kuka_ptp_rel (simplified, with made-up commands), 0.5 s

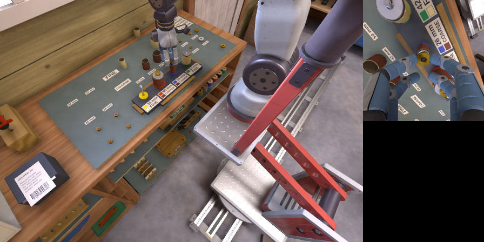R joints -9 15 134 0 32 -141, 654 56 936, 0 0 -100, -86 50 0, 18, tips 18 -17 147, 18 18 147, -18 15 145, -18 -15 145. Torso joints 408. Base. Camera 228 465 1444, 32 -38 -87, -75 -66 1

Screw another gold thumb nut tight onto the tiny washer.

PTP_REL {A1 2.64, A2 0.60, A3 -0.78, A4 0.18, A5 0.18, A6 56.94}
GRIP(1.8)
SET_thumb({thumb_x 0.0, thumb_y 5.3, thumb_z -3.0})
SET_index({index_x 0.0, index_y -8.3, index_z -4.5})
SET_middle({middle_x 0.0, middle_y -7.2, middle_z -3.3})
SET_ring({ring_x 0.0, ring_y 7.5, ring_z -3.4})
